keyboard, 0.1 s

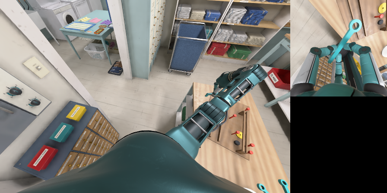R 474 514 387, 7 100 0, 5 0 -100, 22, tips 0 -14 152, 20 12 152, -18 11 152. Base. Head 3 55. Camera 1631, 0 82 58, 100 0 0

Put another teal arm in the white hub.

> x15 B 0 0 -1.4
